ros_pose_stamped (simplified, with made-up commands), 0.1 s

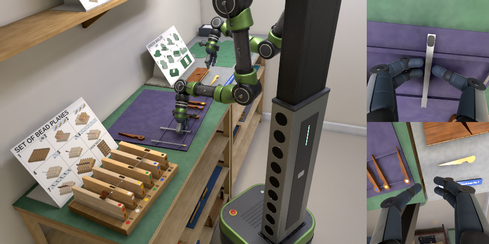R 552 -54 173, 11 5 -99, 41 -91 0, 24, tips 0 -21 145, 12 20 146, -12 20 146. L 301 354 8, 2 -2 -100, -56 83 -3, 15, tips 0 16 127, 12 -16 130, -12 -16 131. Base. Camera -823 1104 972, 69 -47 -55, -60 -80 -8
right_pose: {position: {x: 0.5521, y: -0.0540, z: 0.1732}, orientation: {x: -0.977, y: -0.207, z: -0.059, w: 0.013}}
right_gripper: {position: 0.0239}
right_thumb: {thumb_x: 0.0000, thumb_y: -0.0211, thumb_z: 0.1452}
right_index: {index_x: 0.0115, index_y: 0.0199, index_z: 0.1464}
right_middle: {middle_x: -0.0115, middle_y: 0.0198, middle_z: 0.1465}
left_pose: {position: {x: 0.3005, y: 0.3537, z: 0.0080}, orientation: {x: -0.291, y: 0.956, z: -0.014, w: 0.006}}
left_gripper: {position: 0.0145}
left_thumb: {thumb_x: 0.0000, thumb_y: 0.0157, thumb_z: 0.1274}
left_index: {index_x: 0.0115, index_y: -0.0162, index_z: 0.1302}
left_middle: {middle_x: -0.0115, middle_y: -0.0156, middle_z: 0.1306}
base: {forward: 0.0000, left: 0.0000, turn_left: 0.000}

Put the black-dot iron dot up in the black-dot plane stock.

right_pose: {position: {x: 0.5532, y: -0.0537, z: 0.1728}, orientation: {x: -0.977, y: -0.207, z: -0.059, w: 0.013}}
right_gripper: {position: 0.0240}
right_thumb: {thumb_x: 0.0000, thumb_y: -0.0207, thumb_z: 0.1451}
right_index: {index_x: 0.0115, index_y: 0.0197, index_z: 0.1463}
right_middle: {middle_x: -0.0115, middle_y: 0.0197, middle_z: 0.1464}
left_pose: {position: {x: 0.3006, y: 0.3523, z: 0.0036}, orientation: {x: -0.291, y: 0.957, z: -0.016, w: 0.005}}
left_gripper: {position: 0.0152}
left_thumb: {thumb_x: 0.0000, thumb_y: 0.0162, thumb_z: 0.1305}
left_index: {index_x: 0.0115, index_y: -0.0143, index_z: 0.1302}
left_middle: {middle_x: -0.0115, middle_y: -0.0137, middle_z: 0.1306}
base: {forward: 0.0001, left: -0.0001, turn_left: 0.000}
